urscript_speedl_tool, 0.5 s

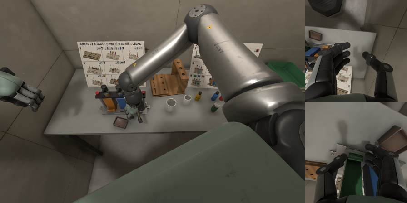R -93 617 356, -6 97 23, -91 4 -41, 45, tips 0 -32 145, 23 31 146, 0 31 146, -23 31 147. L -470 385 257, -1 100 0, -100 -1 -3, 30, tips 0 25 145, 23 -23 147, 0 -23 147, -23 -23 147. Base. Head -26 55. Camera 668, 0 82 57, 100 0 0

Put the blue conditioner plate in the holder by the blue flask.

speedl(in_tool([0.088, -0.095, -0.134, -0.11, 0.08, 0.75]), a=5) # right
rq_move(162) # right
set_thumb([0.000, 0.000, 0.000]) # right
set_index([0.000, 0.000, 0.000]) # right
set_middle([0.000, 0.000, 0.000]) # right
set_ring([0.000, 0.000, 0.000]) # right
speedl(in_tool([0.001, 0.001, 0.000, 0.00, 0.00, 0.00]), a=5) # left
rq_move(195) # left
set_thumb([0.000, 0.000, 0.000]) # left
set_index([0.000, 0.000, 0.000]) # left
set_middle([0.000, 0.000, 0.000]) # left
set_ring([0.000, 0.000, 0.000]) # left
set_base([0.000, 0.000, 0.000])
set_head([0.00, 0.00])
